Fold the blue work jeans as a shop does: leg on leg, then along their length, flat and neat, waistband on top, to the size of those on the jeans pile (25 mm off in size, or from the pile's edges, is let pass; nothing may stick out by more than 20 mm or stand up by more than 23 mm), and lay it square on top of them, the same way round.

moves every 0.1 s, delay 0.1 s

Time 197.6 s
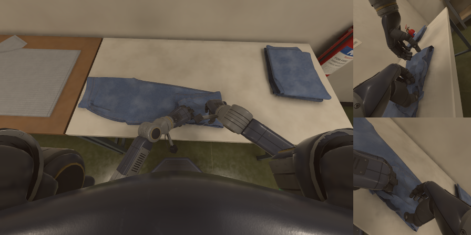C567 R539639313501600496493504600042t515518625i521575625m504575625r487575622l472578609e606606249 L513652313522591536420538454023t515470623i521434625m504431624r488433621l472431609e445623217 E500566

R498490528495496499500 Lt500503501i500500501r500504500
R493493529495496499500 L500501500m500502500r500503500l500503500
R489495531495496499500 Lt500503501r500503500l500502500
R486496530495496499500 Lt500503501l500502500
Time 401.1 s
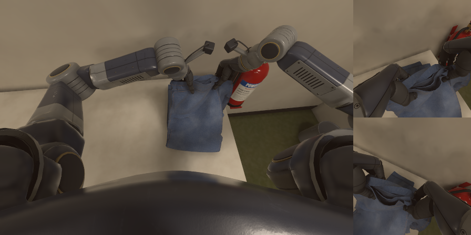C567 R542612335472590468487529595003t525534625i521556627m506549626r487547622l472549610e620568275 L516612332541589478514471405009t510472625i522448626m505448628r486451622l472417610e424579310 E500566

R494513510498501500500 L492513511498500499500
R493514510498501499500 L491514511498500500500e493504495
R493515510498501499500 L492514510498500500500e493504496
R494515510498501500500 L493515510498500499500e494506495
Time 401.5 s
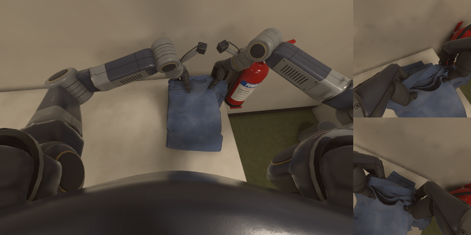C567 R539619341472589465488533594003t524534625i521556627m506549626r487547622l472549610e616570281 L513619337541588475513467406009t510472625i522449626m505448628r486451622l472417610e420582307 E500566

R495515510498500500500 L493515511498500500500
R495515510498500499500 L494514511498500500500
R496515510498501499500 L495514511498501500500
R497515511497501499500 L495514511497501500500
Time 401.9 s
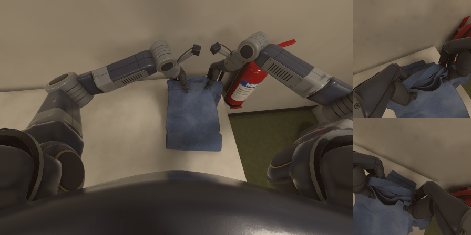C567 R537625345472588462488536592003t524534625i521556627m506549626r487547622l472549610e613572285 L512625342541586472512464408009t510472625i522449626m505448628r486451622l472417610e420584306 E500566

R497515511496501499500 L496515512496500499500
R497516511496501500500e489504512 L496515512496500499500
R497516511497500500500e488505512 L496515512497500500500
R498516511497500499500e487506512 L496515512497500500500
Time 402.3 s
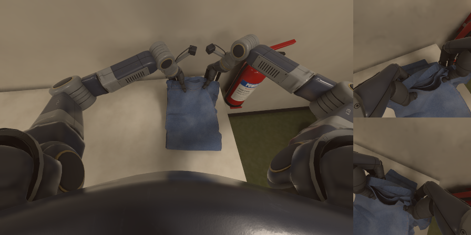C567 R536633350472586457489542590003t524534625i521556627m506549626r487547622l472549610e608575290 L510633347542584466511459410009t510472625i522449626m505448628r486451622l472417610e421586305 E500566

R498516510497501499500e487505512 L496515511497500500500
R498516510497501499500e487504511 L496515511497500500500
R498516510497501499500e486505511 L497515510496500499500
R498515509497501500500e486505511 L497515510496500499500
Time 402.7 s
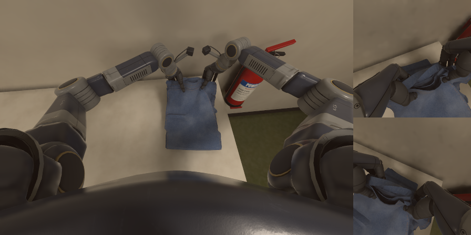C567 R535640355473584453490547588003t524534625i521556627m506549626r487547622l472549610e603577294 L510640352542582462510454412009t510472625i522449626m505448628r486451622l472417610e423588305 E500566

R498515509496500500500 L497515509496500500500
R499515509496500499500 L497514509496500500500
R499515508496501499500 L497514509496500500500
R499514507496501499500 L498514507496500499500
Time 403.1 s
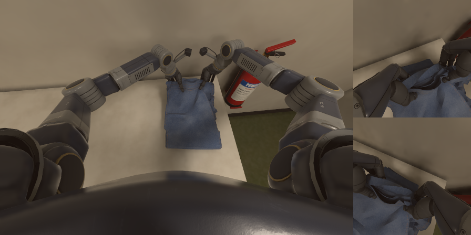C567 R535648360473580447491553584003t524534625i521556627m506549626r487547622l472549610e595580300 L509648357542579456510447415009t510472625i522449626m505448628r486451622l472417610e428590306 E500566

R499513506496500499500 L498513507496500499500
R500512506497500499500 L498511506497500500500
R500510505498500499500 L498509504497500500500
R500507503498500500500 L498507503
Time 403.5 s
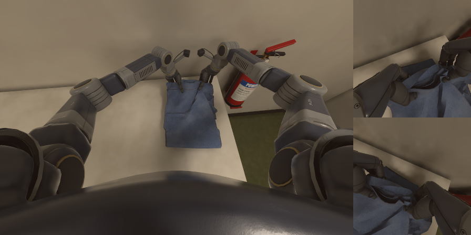C567 R534653362474578443491557582003t524534625i521556627m506549626r487547622l472549610e590581303 L509653359543576452509443418009t510472625i522449626m505448628r486451622l472417610e432591306 E500566

R500505502 L499504502499499500500
R501503501499501499500 L499502502499499500500
hold
hold
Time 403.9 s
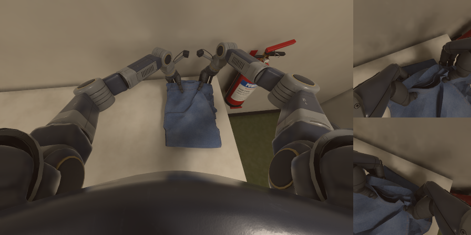C567 R534655363474576441491559580003t524534625i521556627m506549625r487547622l472549610e587582304 L508655361544575450509441420009t510472625i522449626m505448628r486451622l472417610e434591307 E500566

hold
hold
L500497498t509459482i496523489m500516491r502506497e499496502
L500495496t507472490i498510495m499504495r501496500l500499500
L500496498t505499499i499485501m499487499r499477502l501498500
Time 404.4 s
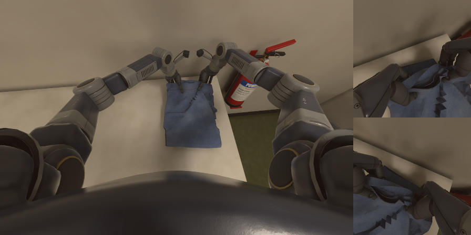C567 R534655363474576441491559580003t524534625i521556627m506549625r487547622l472549610e587582304 L509655360543575450509441419009t510472625i522449626m504448628r486451622l472417610e434590307 E500566

L499498500501500500500t505519500i500468500m500472499r500462500l500495500
L499498501t505524500i499469498m500470498r500467499l501497500
L500499502t503526499i499474496m501477497r501485498
L500500502t501510499i499490498m500489498r501495498l500499500
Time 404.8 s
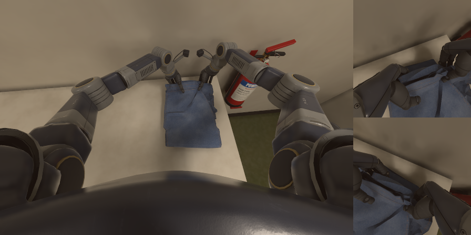C567 R535655363474576441492559580003t524534625i521556627m506549625r487547622l472549610e587582304 L508654361544576451509442419055t515489625i521418626m504419626r487416623l472413610e433590307 E500566

L499500502t500502500i500498500m500497499r501496499
L500499502501501500500t499497500i500502501r501495499
L500499502i500502501
L499499503502500501500r500496500
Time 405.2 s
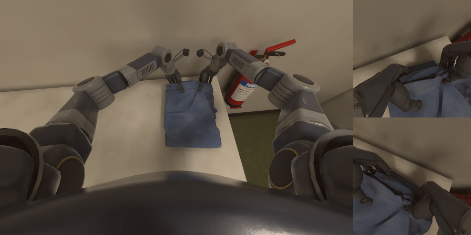C567 R535655363474577441492559580003t524534625i521556627m506549625r487547622l472549610e587582304 L508654362543576451509443418065t515493624i521413625m504413625r488413621l472411609e435589308 E500566

L499499504503500501500
L499499505504501501500
L499499506504501501500
L499499507503501501500r500499500
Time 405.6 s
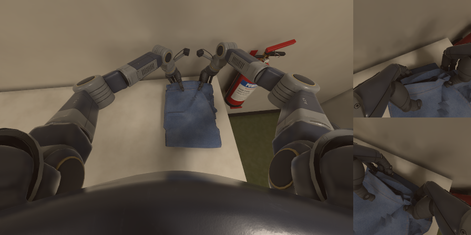C567 R535655363474577441492559580003t524534625i521556627m506549625r487547622l472549610e587582304 L508654365541579454509447416065t515493624i521413625m504413625r488411621l472411609e435589308 E500566

L499499508503500500500
L499499508504500500500r500501500
L498499508504501501500r500502500
L498499508504501501500
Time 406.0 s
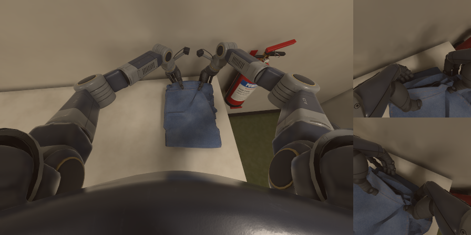C567 R534655363474577441492559580003t524534625i521556627m506549625r487547622l472549610e587582304 L507654369540582458508452413065t515493624i521413625m504413625r488412621l472411609e436588309 E500566

L499499507504500501500
L499500506503500501500
L499500506503501501500
L499500505504501501500
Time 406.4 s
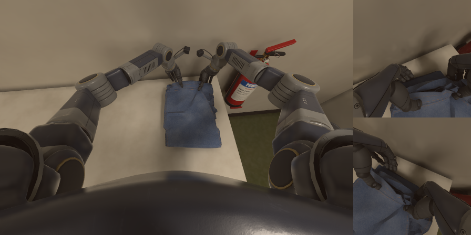C567 R535655363474577441492559580003t524534625i521556627m506549625r487547622l472549610e587582304 L507654373539584462509456411065t515493624i521413625m504413625r488413621l472411609e437588309 E500566

L499500504504500501500
L498498502504500500500
L498495500505500500500
L496493499505500501500e491496500
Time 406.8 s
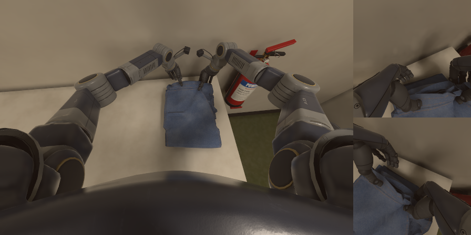C567 R534655363474576441492559580003t524534625i521556627m506549625r487547622l472549610e587582304 L506654375538587467508461408065t515493624i521413625m504413625r488413621l472411609e437588309 E500566

L495490499504500501500
L495487499504500500500
L495486498504500500500
L494486498504500500500
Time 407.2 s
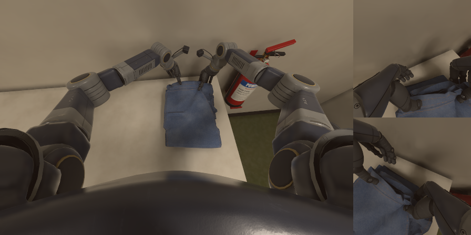C567 R535655363474576441492559580003t524534625i521556627m506549625r487547622l472549610e587582304 L504649375537589474509468406065t515493624i521413625m504413625r488413621l472411609e430586308 E500566

L493485497504500500500
L493483497503500501500
L493482497502500501500
L492480496503500500500
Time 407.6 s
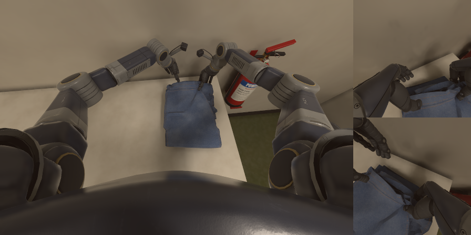C567 R535655363474576441492559580003t524534625i521556627m506549625r487547622l472549610e587582304 L501643375536591478509473404065t515493624i521413625m504413625r488413621l472411609e426585307 E500566

L492481496503500500500e488493499
L495488497
hold
L501499499
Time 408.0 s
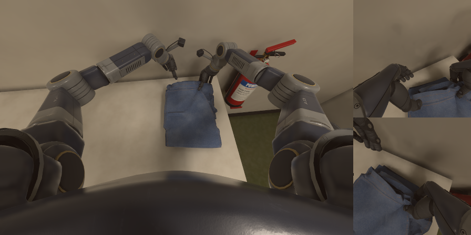C567 R535655363474577441492559580003t524534625i521556627m506549625r487547622l472549610e587582304 L499637374536591481509476403065t515493624i521413625m504413625r488413621l472411609e422583307 E500566

hold
L500499499
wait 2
L499499499
hold
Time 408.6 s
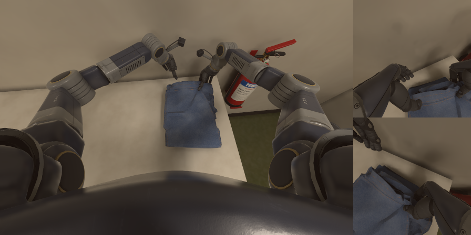C567 R535655363474577441492559580003t524534625i521556627m506549625r487547622l472549610e587582304 L499637374536591481509476403065t515493624i521413625m504413625r488413621l472411609e422583307 E500566

hold
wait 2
R500500500
R501500501
R501500502499500500500
